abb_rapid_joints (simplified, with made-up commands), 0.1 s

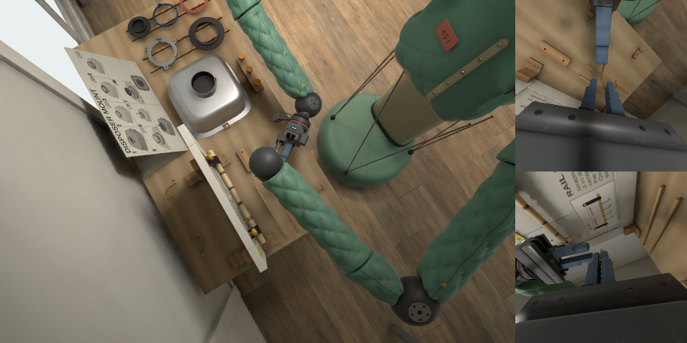R joints 71 43 -122 128 -49 -63 33, 604 -28 173, 82 57 -9, -16 7 -98, 3. L joints 66 28 -80 109 78 -100 103, 645 -3 204, -15 6 -99, -40 91 12, 17. Torso joints 783. Base. Camera 769 112 1261, -7 -14 -99, -86 51 -1
T_ROB_R: MoveAbsJ [71.2,43.4,-122.2,127.7,-48.7,-63.3,32.7], v10, fine, tool0;
T_ROB_R: g_MoveTo 3.3;
T_ROB_L: MoveAbsJ [66.4,28.1,-79.6,108.6,77.5,-100.4,102.8], v10, fine, tool0;
T_ROB_L: g_MoveTo 17.0;
Set_torso [783.2];
Set_base [0.0,0.0,0.0];

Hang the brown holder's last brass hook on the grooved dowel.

T_ROB_R: MoveAbsJ [70.9,43.4,-120.3,128.8,-43.3,-65.3,32.7], v80, fine, tool0;
T_ROB_R: g_MoveTo 0.3;
T_ROB_L: MoveAbsJ [67.3,29.1,-78.2,108.7,79.1,-101.0,101.7], v150, fine, tool0;
